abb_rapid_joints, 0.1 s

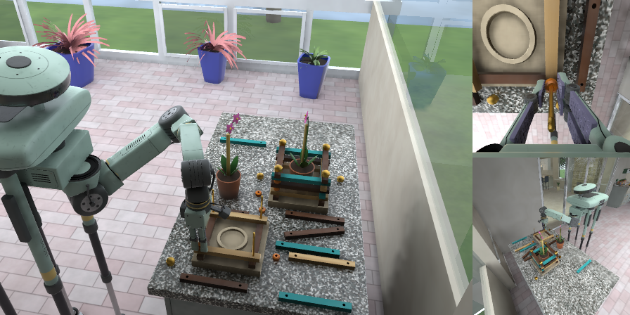R joints -44 115 71 107 60 98 -69, 630 -126 84, 0 0 -100, -2 -100 0, 19. Torso joints 612. Base. Camera 862 -900 967, -14 79 -59, 99 17 0
MoveAbsJ [-43.5,115.2,71.5,107.5,60.2,98.4,-69.4], vmax, fine, tool0;
g_MoveTo 19.4;
Set_torso [612.2];
Set_base [0.0,0.0,0.0];

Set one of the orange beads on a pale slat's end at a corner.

MoveAbsJ [-43.5,115.2,71.6,107.5,60.2,98.3,-69.4], vmax, fine, tool0;
g_MoveTo 0.1;
